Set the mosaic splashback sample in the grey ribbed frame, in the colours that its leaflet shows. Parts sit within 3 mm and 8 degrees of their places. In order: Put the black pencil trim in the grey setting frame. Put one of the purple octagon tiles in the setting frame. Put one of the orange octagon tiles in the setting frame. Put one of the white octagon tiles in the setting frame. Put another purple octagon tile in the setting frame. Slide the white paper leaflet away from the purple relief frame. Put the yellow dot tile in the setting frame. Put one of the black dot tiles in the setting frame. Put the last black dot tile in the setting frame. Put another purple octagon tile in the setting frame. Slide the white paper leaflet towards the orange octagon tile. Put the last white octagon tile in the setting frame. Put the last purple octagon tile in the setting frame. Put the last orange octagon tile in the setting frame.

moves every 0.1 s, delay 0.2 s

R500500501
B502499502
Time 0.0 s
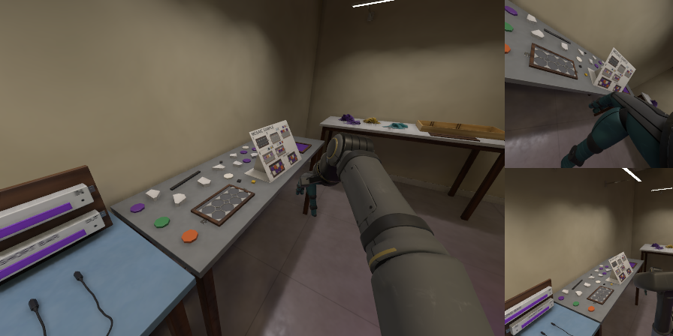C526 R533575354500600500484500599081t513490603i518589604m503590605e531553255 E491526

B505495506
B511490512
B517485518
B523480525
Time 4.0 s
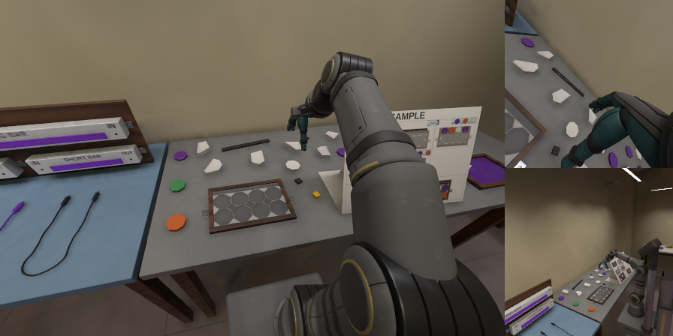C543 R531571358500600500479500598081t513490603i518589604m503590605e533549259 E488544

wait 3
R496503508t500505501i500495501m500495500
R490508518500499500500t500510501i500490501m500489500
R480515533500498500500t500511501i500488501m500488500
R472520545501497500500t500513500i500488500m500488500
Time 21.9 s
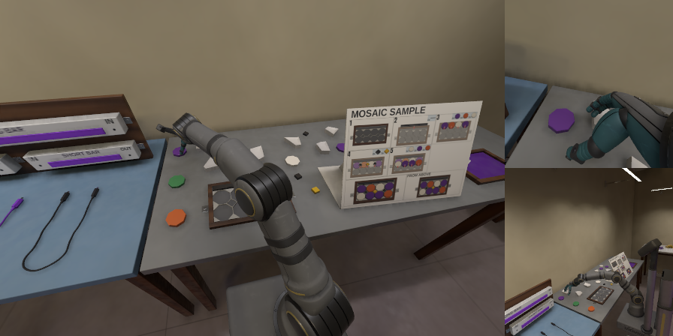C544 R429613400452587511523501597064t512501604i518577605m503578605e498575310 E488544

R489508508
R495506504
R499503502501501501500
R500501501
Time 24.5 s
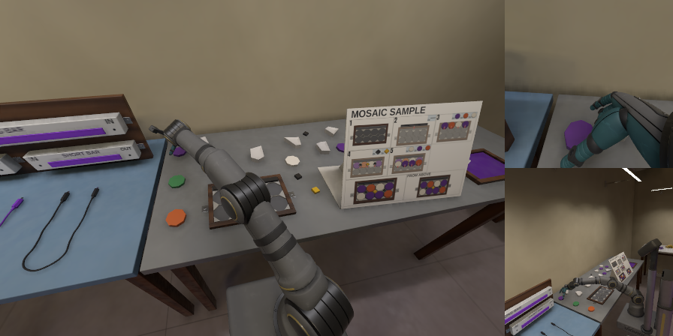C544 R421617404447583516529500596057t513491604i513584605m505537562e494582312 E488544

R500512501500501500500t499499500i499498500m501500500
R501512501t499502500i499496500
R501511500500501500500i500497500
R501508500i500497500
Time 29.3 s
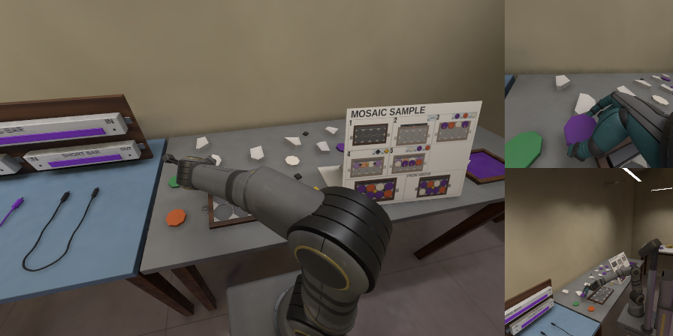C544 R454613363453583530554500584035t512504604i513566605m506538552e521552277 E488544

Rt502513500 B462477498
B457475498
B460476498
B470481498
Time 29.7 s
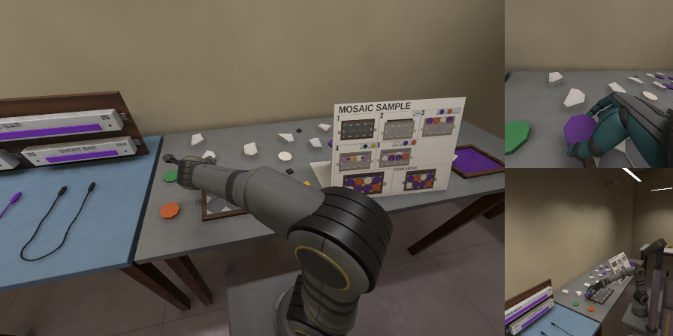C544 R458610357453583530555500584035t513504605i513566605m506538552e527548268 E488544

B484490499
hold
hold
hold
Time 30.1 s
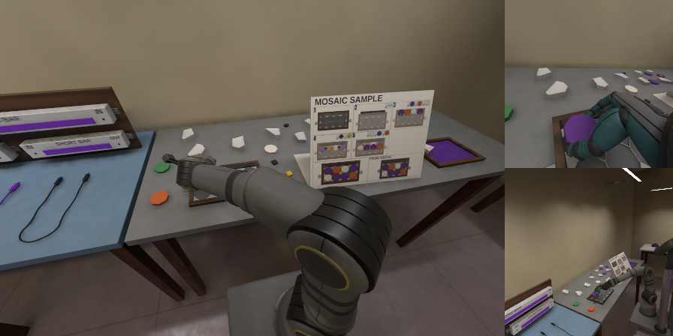C544 R456611360453583530554500584035t513504605i513566605m506538552e522550274 E488544

hold
R501503501
R501507501
R502509501
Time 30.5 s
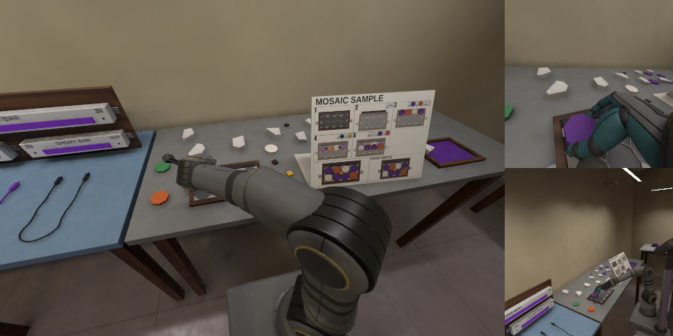C544 R456611360453583530555500584035t513504605i513566605m506538552e523550274 E488544

R502508501
R501506501
R501504501
hold
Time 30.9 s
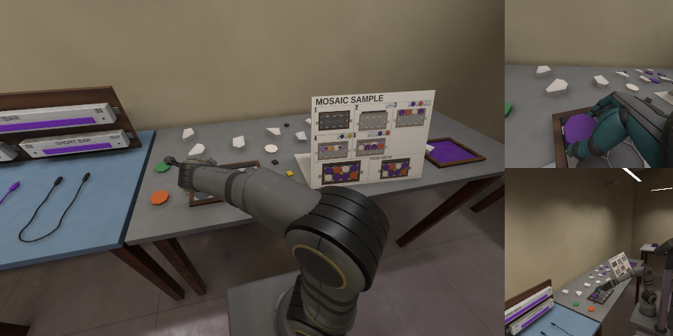C544 R456612363453583530553500584035t513504605i513566605m506538552e522549278 E488544

hold
hold
R501503502
R501507503
R501510503t500513500
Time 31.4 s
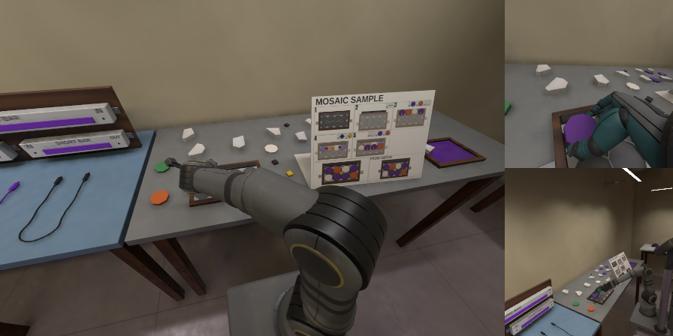C544 R456613364453583530553500585035t513504605i513566605m506538552e522549279 E488544

R501511502
R501510501
R501507501t500510500i501491499
R499504499t500503500i500497500
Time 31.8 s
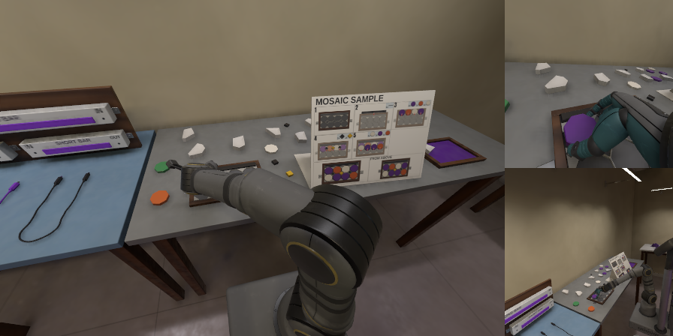C544 R456616364453583530554500584035t513504605i513566605m506538552e521549279 E488544

R498501496t500499500i500501500
Rt500498500i500501500
R498500497t500498500i500501500
Rt500497500i500501500
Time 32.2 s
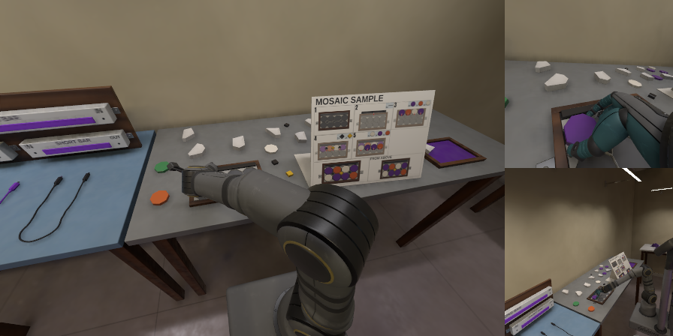C544 R456619361453583531555500584037t513503605i513568605m506538552e520551275 E488544

Rt500497500i500502500
Rt500499500i500502500
hold
Rt500502500
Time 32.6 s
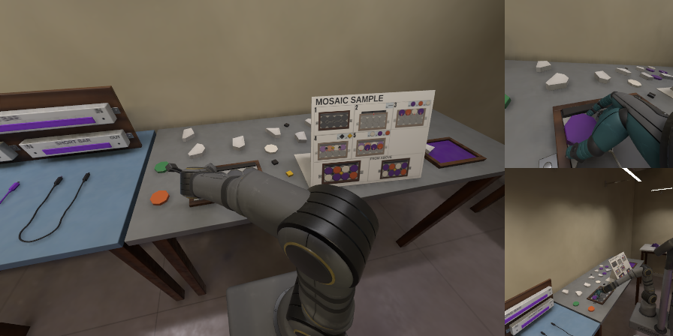C544 R456619360453583531555500584041t513500605i513570605m506538552e520551275 E488544

R501499501t500503500
hold
R501498501t499500500i500504500m500500501
R501492501t500499500i500507500m500499505
R500485500499499499500i500506500m500498506
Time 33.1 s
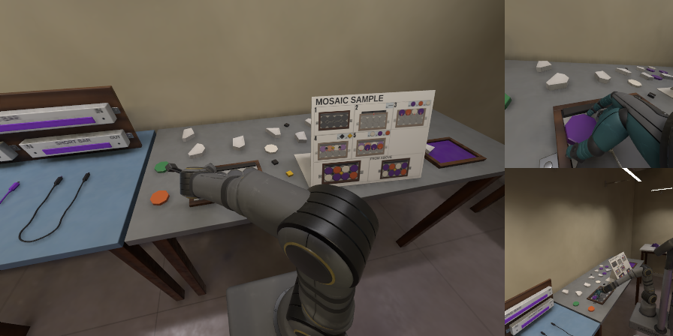C544 R455617363453583530553500585040t513503605i513571605m506538552e520549279 E488544

R494479497498496496500t500499500m500498506
R487478494495492492500m499500505
R476480489493487488500m499501504
R468485484492484485500
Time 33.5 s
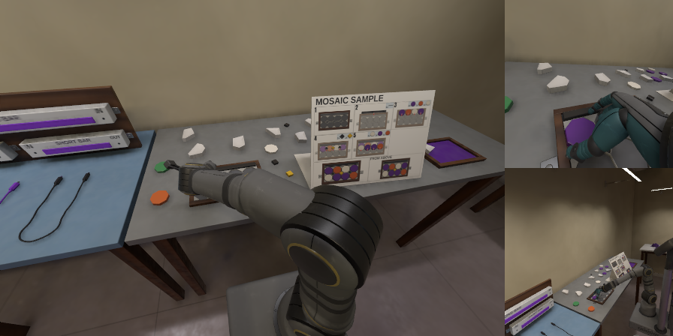C544 R454613362454584528552500586043t513501605i513578605m506536559e521549279 E488544

R462491481492483484500
R460495479493482483500
R459497479494482482500
R459499478494482482500
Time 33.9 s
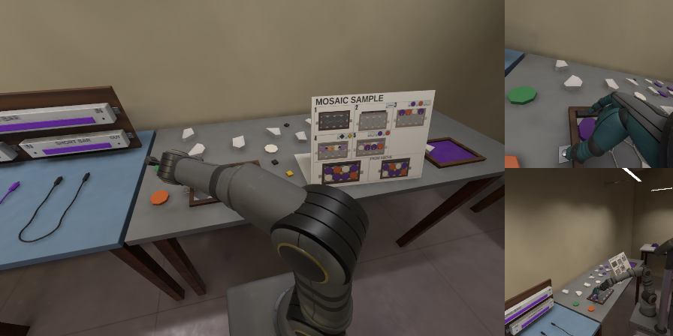C544 R446610354465592515539500592044t513501605i513578605m505537562e515552277 E488544

R459501478495482482500
R461504479496483482500
R465506482497485484500
R471509484498487486500
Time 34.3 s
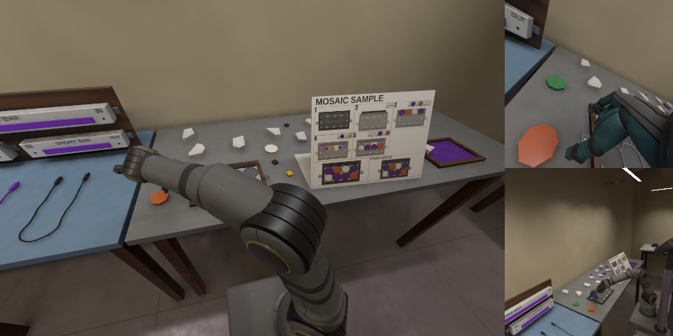C544 R432609350482598504519500598044t513501605i513578605m505537562e505555284 E488544

R480509489499490490500
R487509493500493493500
R494506497500495496500
R497505499
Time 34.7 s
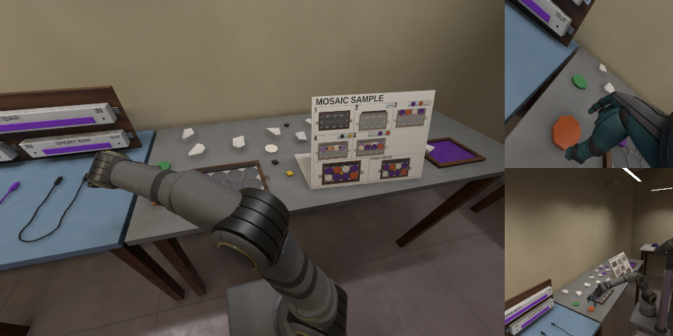C544 R424611345497600500505500600044t513501605i513578605m505537562e498559286 E488544

hold
hold
hold
hold
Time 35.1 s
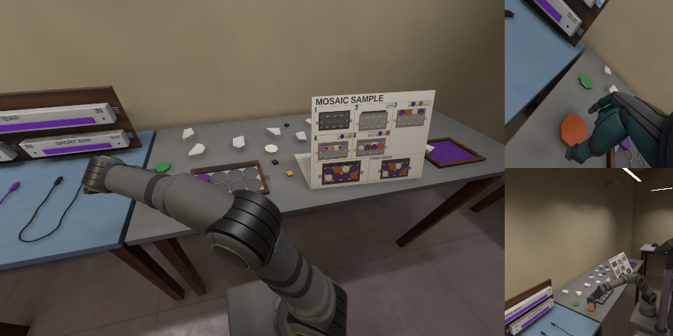C544 R423613344500600500502500600044t513501605i513578605m505537562e497560286 E488544

R501506502
R500512503
R500516503
R501517502500501500500t500502500i500497500
R501514501t500504500i500495500
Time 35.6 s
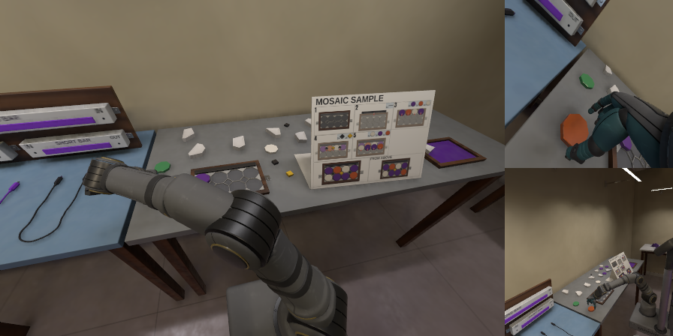C544 R423615345500600500502500600044t513501605i513578605m505537562e496560286 E488544

R501510501t500504500i500495500
Rt500504500i500495500
Rt500504500i500495500
Ri500495500
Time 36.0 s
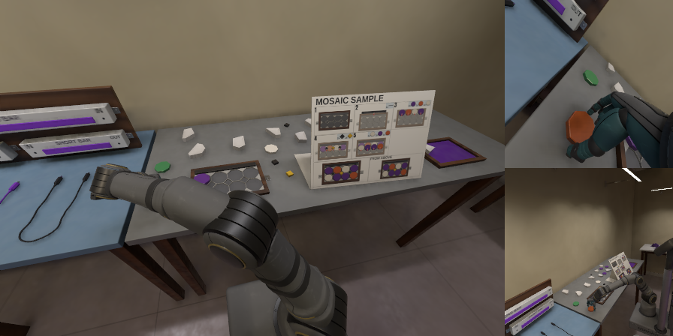C544 R423620345500600500503500600039t513504605i513573605m505537562e496561286 E488544

Rt500503500i500499500
Rt500502500i500496500
Rt500507500i500492500m500500498
Rt501511500i501487499m501500497
hold
R501498500t501513499i501487499m500500497
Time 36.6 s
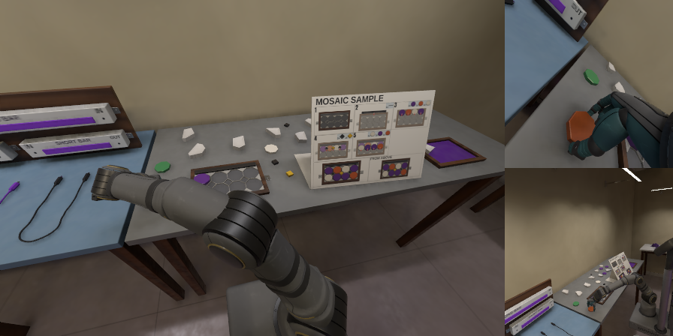C544 R423620345500600500503500600034t513507605i513569605m505537560e496561286 E488544

R501492500
R503484501500501500500m500500497
R512473506500505500500
R523466512500511500500
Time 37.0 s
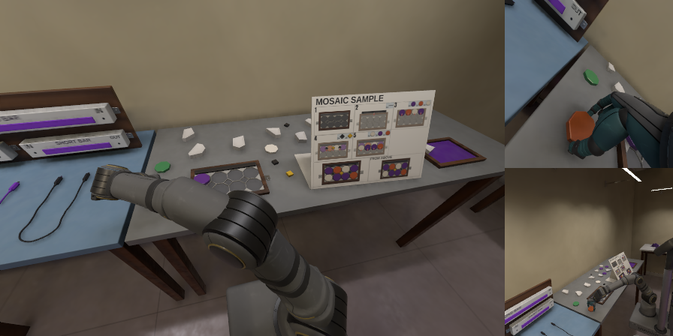C544 R423618345500600500503500600033t513507605i513569605m505537557e496561286 E488544

R540470519500516500500m500500498
R554479526500519500500
R564489530500520500500
R568495532500521500500t500512499m500501498
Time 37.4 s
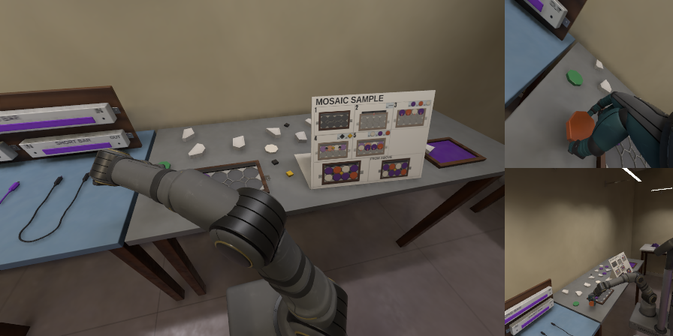C544 R432610350500600500517500599033t513507605i513569605m505537555e500558286 E488544

R570499533499521500500
R568502532499520500500
R562505529500518500500
R552507524500516499500
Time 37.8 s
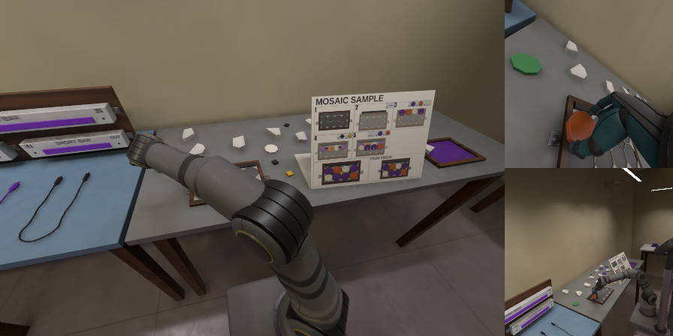C544 R453609360500600500538500593034t513507605i513569605m505538553e508554286 E488544

R538509517500512499500
R526509512500509499500
R515508507500505500500
R508506504500503500500
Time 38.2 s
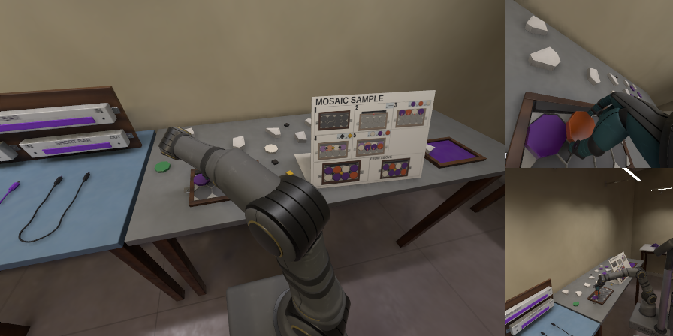C544 R467611366500600500551500586034t513507605i513569605m505538553e511553287 E488544

hold
R502502501
hold
hold
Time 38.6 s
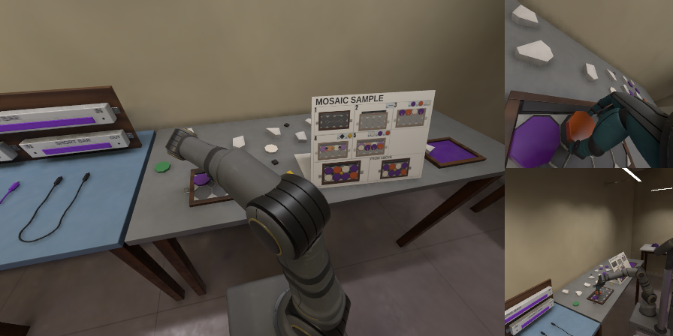C544 R469613367500600500553500585034t513507605i513569605m505538553e511553287 E488544

hold
R500505500
R500510500
R501513500
R501511501t500509499i501490499
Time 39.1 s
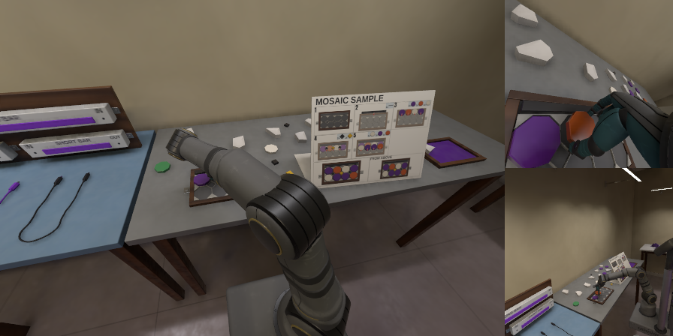C544 R469614367500600500553500585034t513507605i513569605m505538553e511553288 E488544

R501507500t500503500i500497500
R500503500t500499500i500501500
Rt500499500i500502500
R500499499t500498500i500502500
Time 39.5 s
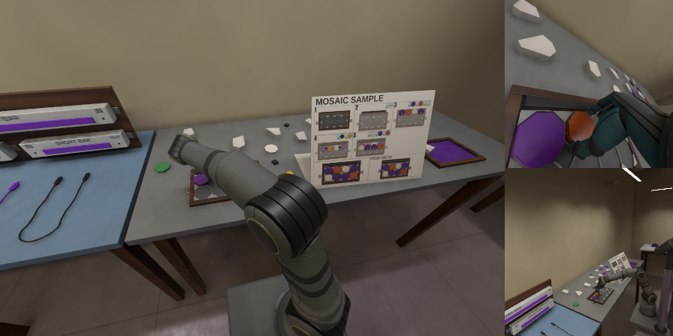C544 R469617367500600500553500585035t513506604i513570605m505538553e510554288 E488544

Rt500498500i500502500
Rt500497500i500503500
Rt500498500
Rt500499500
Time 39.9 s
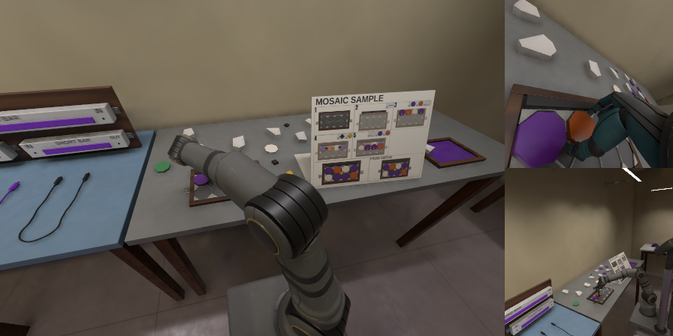C544 R469617367500600500553500585039t512504604i513573605m505538553e510554288 E488544

Ri500501500m500499503
R501500501m500500505
Rm500500505
Rm500500505
R501500501m500499504
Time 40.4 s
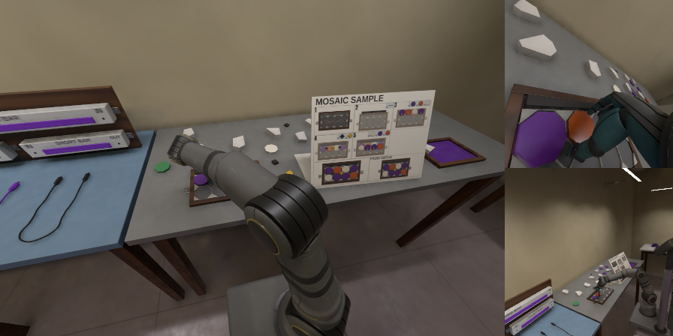C544 R469617367500600500553500585041t513503604i513575605m505538556e510554288 E488544

Rm500499504
R501500501
hold
hold
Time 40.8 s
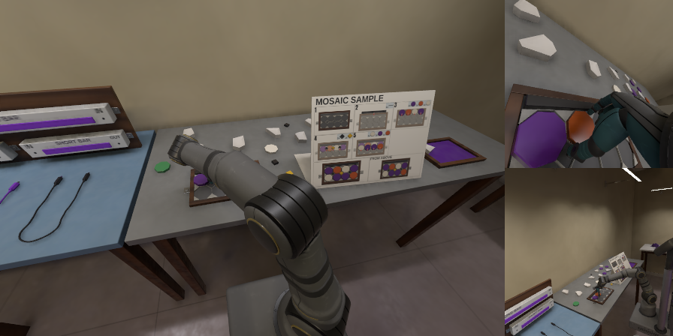C544 R469617367500600500553500585040t513503604i513575605m505537562e510554288 E488544

R501492501t500498500i500503500
R503484502i500504500
R513477511i500503500
R525475521i500501500
R540480534
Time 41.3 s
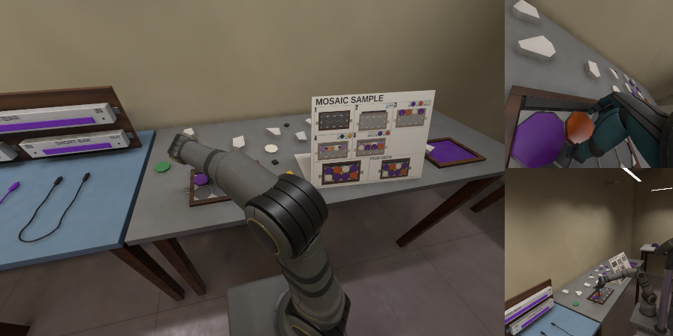C544 R469615367500600500553500585043t512502604i513578605m505537562e511553288 E488544

R550487543
R556494548
R559497550
R560499551
